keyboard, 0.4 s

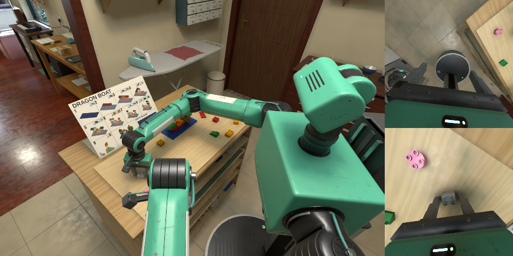R -214 764 567, 0 100 0, -100 0 6, 49. L -35 539 241, 0 100 0, 0 0 100, 110. Base. Camera 792, 2 65 76, 100 -3 0

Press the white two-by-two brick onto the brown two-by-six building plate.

R> x29
